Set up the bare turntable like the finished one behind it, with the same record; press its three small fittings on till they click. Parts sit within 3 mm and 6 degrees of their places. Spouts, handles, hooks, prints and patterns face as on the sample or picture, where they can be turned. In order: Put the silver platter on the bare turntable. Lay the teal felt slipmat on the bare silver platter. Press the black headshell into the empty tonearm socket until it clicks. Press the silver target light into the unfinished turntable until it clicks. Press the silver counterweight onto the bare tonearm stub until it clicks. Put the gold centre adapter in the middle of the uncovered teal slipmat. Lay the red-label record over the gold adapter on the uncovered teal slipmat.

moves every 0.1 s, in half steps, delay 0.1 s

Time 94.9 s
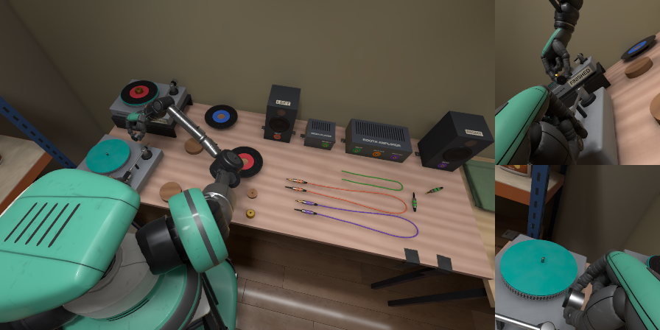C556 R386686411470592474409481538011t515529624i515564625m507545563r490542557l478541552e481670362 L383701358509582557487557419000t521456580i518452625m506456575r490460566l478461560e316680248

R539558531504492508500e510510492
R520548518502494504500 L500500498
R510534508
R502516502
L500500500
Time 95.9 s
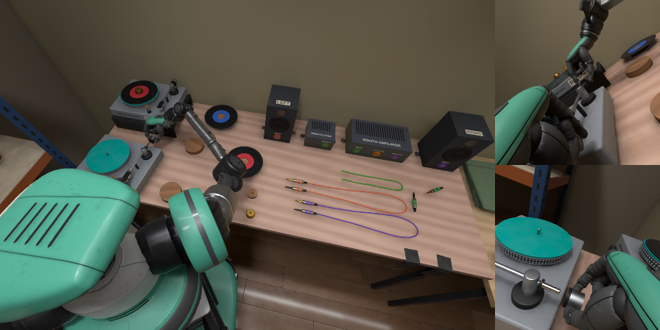C556 R395700418467591475408475530011t515529624i515564625m507545563r490542556l478542551e483673359 L383701358509582557488557419000t521456580i518452625m506456575r490460566l478461560e316680248

R496496490496498502500 L502504500
R496498488498498500500 L502508500500498500500
R498498488498498500500 L502510500
R498498488 L500510500
R498498490 L500508500
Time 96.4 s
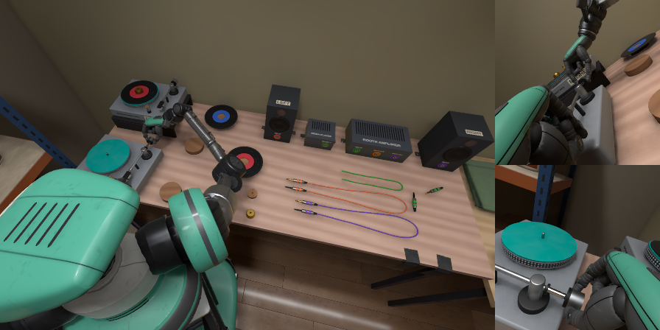C556 R394699415466590472408474530011t515529624i515564625m507545563r490542556l478542551e483674359 L383703358508582557488557419000t521456580i518452625m506456575r490460566l478461560e317681248

R498498492 L500506498
L502504498
hold
hold
hold
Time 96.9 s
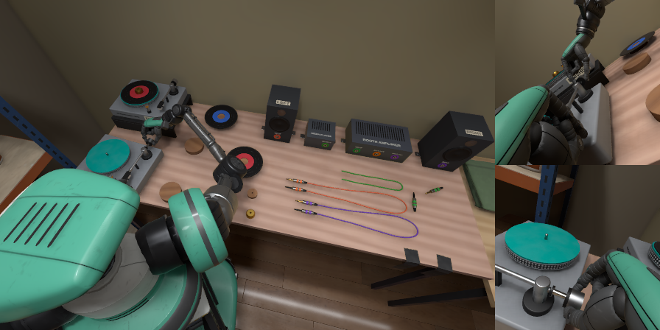C556 R393699414466590471408475529011t515529624i515564625m507545563r490542556l478542551e484674359 L383704358508582557488557419000t521456580i518452625m506456575r490460566l478461560e317682248

R498498492t503530488i506471488r500501500 L500502500
R496498484t503532487i506469486 L500506500e496498502
R496498480t503533486i506468486 L500510500
R496498480l500500499 L500512500
R496498482 L500510500
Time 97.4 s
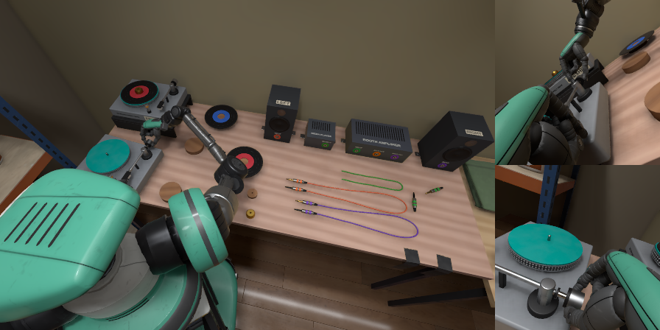C556 R392699411466590471408474529010t515530624i515564625m507545563r490543556l478542551e485675358 L383705358508582557488557419000t521456580i518452625m506456575r490460566l478461560e317682248

R496498482i506468485 L500506500
R496498484 L500506500i499500500
R494498482 L500506502
R494498480
R492498478t507532487 L500508500
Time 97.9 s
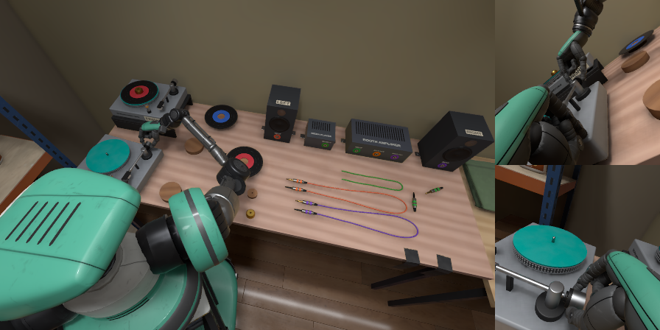C556 R392699409466590472408474530010t512531624i515565625m507545563r490543556l478542551e487676357 L383707358508582557488558419000t521456580i517453624m506456575r490460566l478461560e318682248

R494498480 L500508500
R494498482 Li499498501
hold
Rt508532486 Li499497501
hold
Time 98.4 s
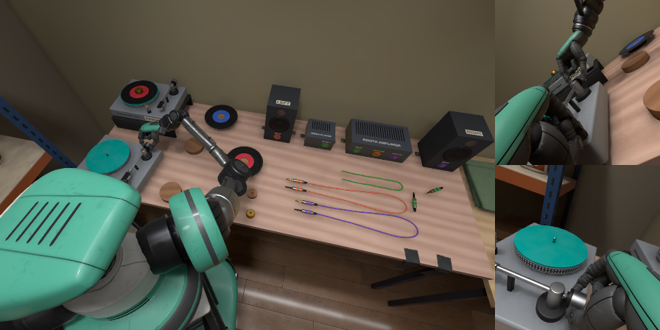C556 R391699407466590472408475531010t513530624i515564625m507545563r490543556l478542551e488677356 L383706359508582557488558419000t521456580i518454624m506456575r490460566l478461560e318682248

Li499496501
Li499496501
hold
R494498494 L500506498
R498498506 L498502496
R500498514 L498500496i499495502
Li499495502
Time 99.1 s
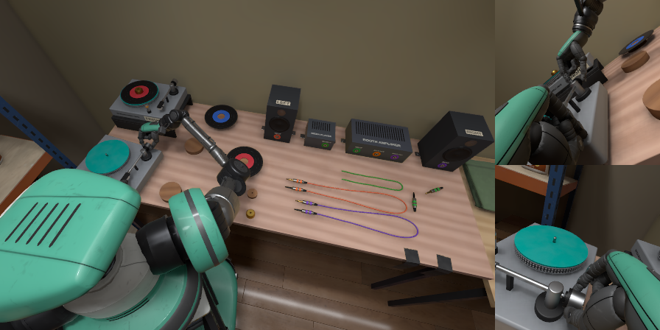C556 R391699408466589471408475530010t515529624i515564625m507545563r490543556l478542551e487677357 L383706358508582557488557419000t521456580i517453624m506456575r490460566l478461560e318682248

Ri506470487
hold
Li500499500
Li499500500
hold
Li500499500
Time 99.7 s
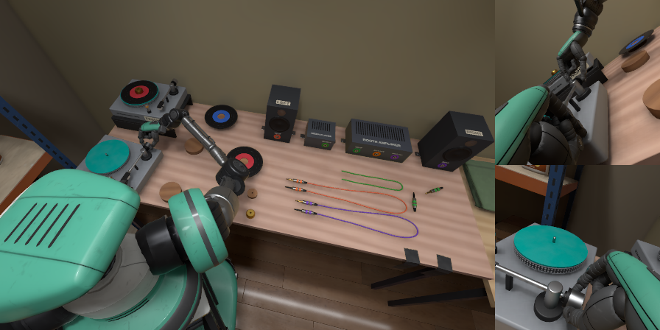C556 R391699408466589471408474529010t516529624i515564625m507545563r490543556l478542551e486676357 L383706358508582557488557419000t521456580i517450625m506456575r490460566l478461560e318682248

L500502502i500501500
Li500502499
hold
R502498504
Rt504527490i505475490
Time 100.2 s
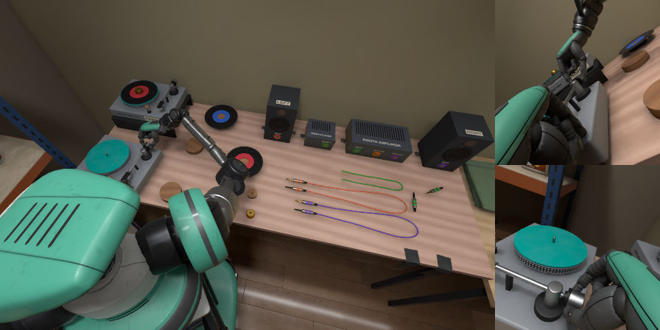C556 R391699408466589471408474529010t516529624i515564625m507545563r490543556l478542551e486676357 L383707358508582557488557419000t521456580i517450625m506456575r490460566l478461560e318682248

Rt501511497i501490497
R500498500t500499500i499500500 Li500503499
Rt497499500i494501500
Rt499499500i498502500 Li500503499
R502492504t500499500i499502500 L500496500
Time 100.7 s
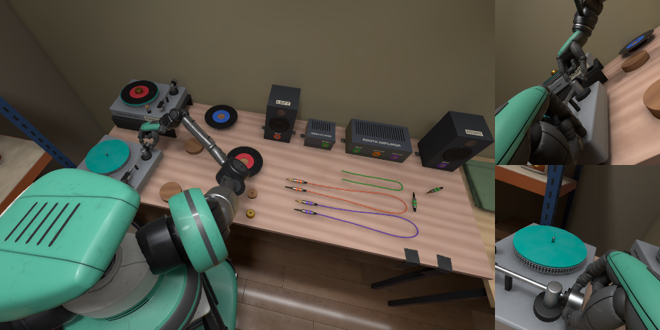C556 R391699408466589471408474529013t516527625i516566626m507545563r490543556l478542551e486676357 L383707358508582557488557419000t521456580i517450625m506456575r490460566l478461560e318682248

R504484506t500495499i499505499m500500501r500500501l500500501 L500490500i500504499
R506468504t500489499i500510499m500499505r500498503l501499503 L498476502
R510452500t499484500i500514500m500498507r500499503l501497504 L498462504
R520434496500502500500t499489500m500498508r500498506l501499504 L492440512500502500500i500499500
R532424487500502498500t500495500m499500506r500499504l500499503 L486424520498502500500
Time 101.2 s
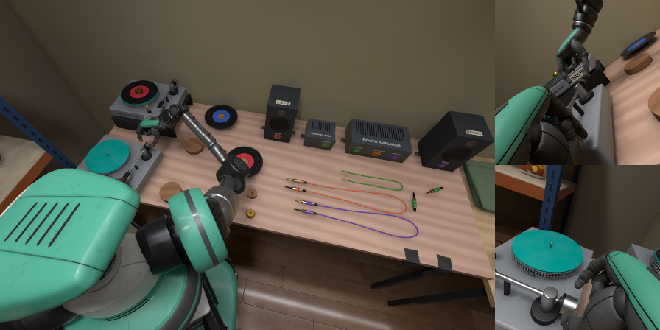C556 R393693409466590471408474529028t515517624i515576625m507544567r490542559l478540553e487674358 L383702359508582557488557419000t521456580i517453624m506456575r490460566l478461560e317681249

R554424473498504496500i500501500 L476412526496502502500e469448537
R571434459498504496500m500501502r500500502l500500502 L466410525496504502500
R591454446498506494500r500500502l501500502e600476470 L458416517494506502500i500498501
R605474438496506494500m500500501r500500502e615472456 L454430505494506502500
R613492434496506492500r500500502l501500502e625460440 L454446495492506502500
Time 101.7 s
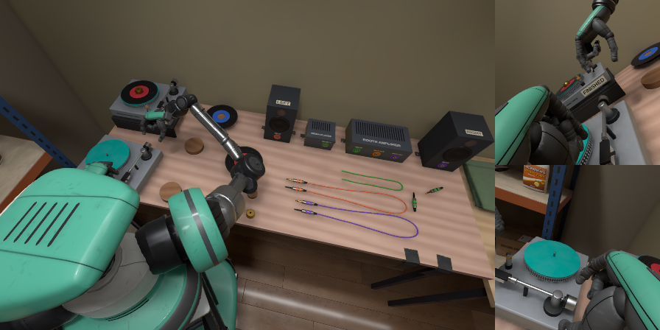C556 R407676401467590472409477533036t515512624i515581625m506544573r490541564l478539557e503669356 L376682364509584554484554418000t521456580i518454624m506456575r490460566l478461560e309668256

R613504434496506492500 L456460489492508502500
R587508447496504494500 L466472491494506502500
R559510463496502496500r500499501l500500501e569434451 L476484494496504500500
R544510475498502498500e547436463 L484492496
R538510477498502496500e535460465 L484494498498502500500
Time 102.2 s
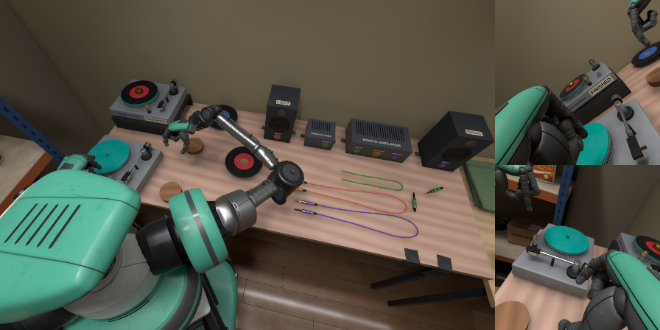C556 R431676387470591472409483539036t515512624i515581625m506544574r490541566l479539559e530655340 L367672362510587549479550416000t521456580i518452624m506456575r490460566l478461560e304656251

R536508475 L486492496498502500500
R546510473498502496500 L482492496496502502500
R569516461498504496500 L472490498494504502500
R595526446498506494500 L462488501494506502500
R611534436498508492500 L456488503494506502500
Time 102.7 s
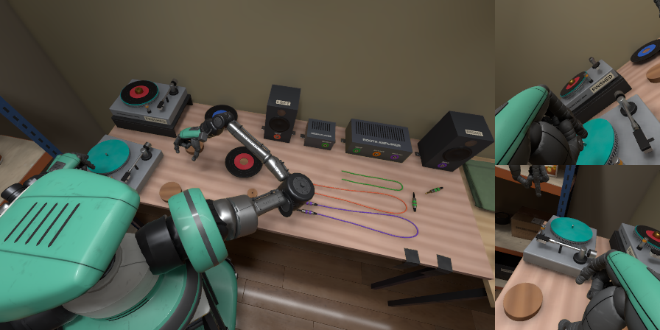C556 R443679380472592471410485541036t515512624i515581625m506544574r490540566l478539560e535660328 L362670361510588546476547415000t521456580i518452624m506456575r490460566l478461560e303653249

R613536434498508490500 L456490505492508502500
R611540434496506490500 L452496507492508502500
R607542434496506492500e492522380 L452498507494508500500
R607544434496506492500e490506382 L454500507494506500500
R607546434496506490500e482502390 L454502507494506502500
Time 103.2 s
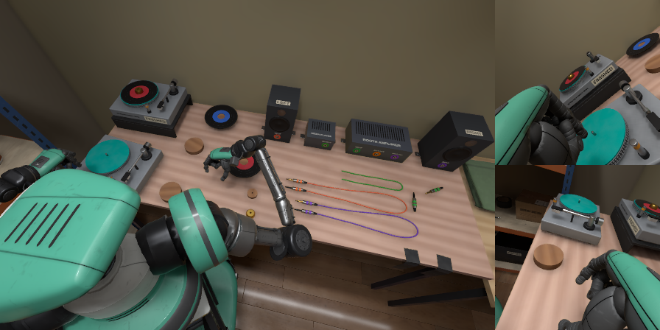C556 R471688363475593472413491548036t515512624i515581625m506544574r490540566l478539560e533678295 L350669363512591540470541414000t521456580i518452624m506456575r490460566l478461560e302648246

R605550436498506492500e472504402 L456508507492506502500
R601554438498504492500e472498410 L456512507492506500500
R589554446498504494500 L462516505494506500500
R573548455498504494500 L468516505496506502500
R551538469498502496500 L478516502496504502500
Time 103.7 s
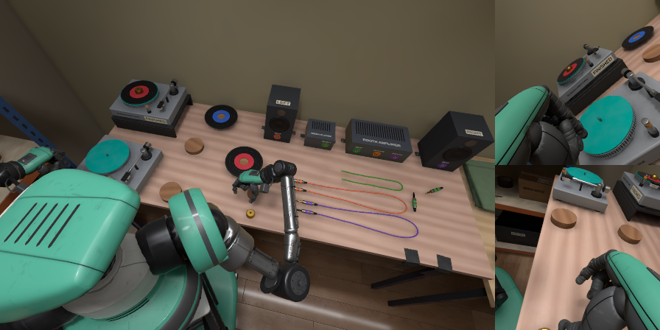C556 R497701347480594472415497553036t515512624i515581625m506544574r490540566l478539560e527678270 L339671364513593534465536414000t521456580i518452624m506456575r490460566l478461560e302648247

R532526481 L486512502
R514514492498500498500 L494508502
hold
R500500500
hold
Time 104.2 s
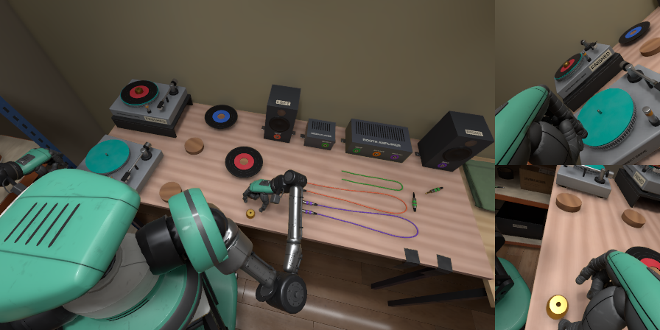C556 R505707342481594471416500554036t515512624i515581625m506544574r490540566l478539560e524678265 L336674365513594532463534414000t521456580i518452624m506456575r490460566l478461560e302649247

hold
hold
L500498498
hold
R498500500
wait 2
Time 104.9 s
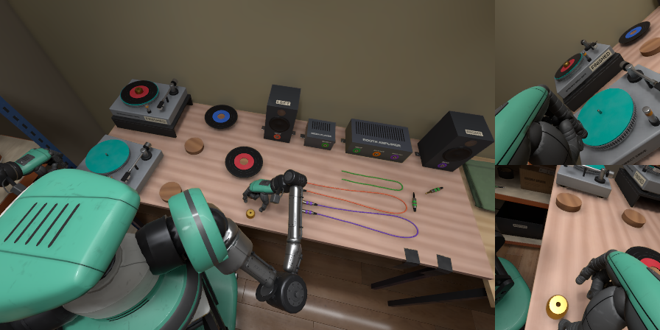C556 R505707342481594471416500554036t515512624i515581625m506544574r490540566l478539560e525678265 L336673364513594532463534414000t521456580i518452624m506456575r490460566l478461560e302649247

hold
R496506494
R492512486502500500500
R488522482
R490530482
R494538490
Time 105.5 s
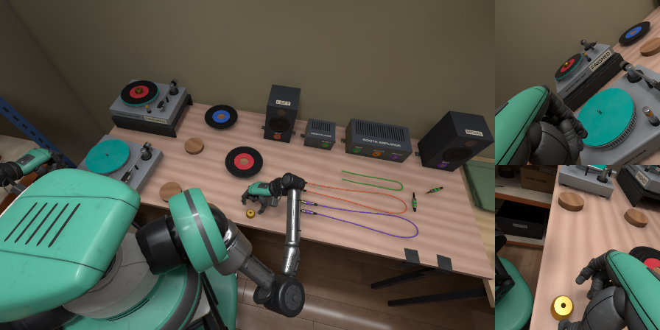C556 R503710340481594472416500554036t515512624i515581625m506544574r490540566l478539560e522678262 L336673364513594532463534414000t521456580i518452624m506456575r490460566l478461560e302649247

R498538496
R500530500
R500520500
R500510500
hold
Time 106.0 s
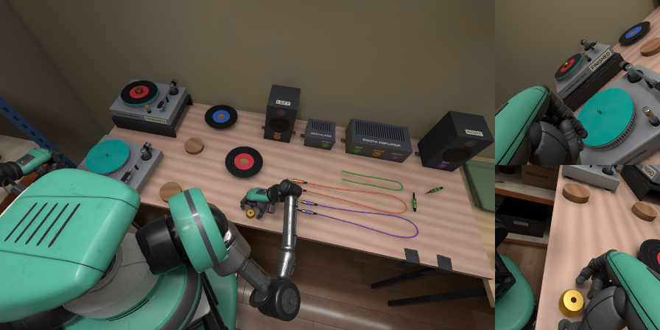C556 R503718339481594472416500554036t515512624i515581625m506544574r490540566l478539560e520679260 L336673364513594532463534414000t521456580i518452624m506456575r490460566l478461560e302649247

R500500500
hold
Rt500503501i500497500
R500502500t500505501i500495500
R500504500t500505500i500495500
Rt500504500i500495500
Rt499504500i500495500
